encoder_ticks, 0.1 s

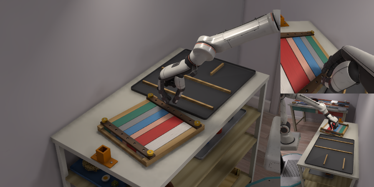R joints -10 -1 118 -22 31 13, 606 91 93, 1 1 -100, 100 -2 1, 8, tips 21 52 176, 34 81 178, 9 81 178, -14 57 94, -31 56 85. Torso joints 378. Base. Camera 140 1529 1132, 33 -77 -55, -93 -36 -4
1937,2034,3390,1799,2403,2201,8,21,52,176,34,81,178,9,81,178,-14,57,94,-31,56,85,378,0,0,2048

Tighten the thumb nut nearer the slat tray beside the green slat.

1980,2050,3375,1996,2380,1931,8,21,51,176,34,81,178,9,81,178,-14,57,94,-30,56,85,379,0,0,2048
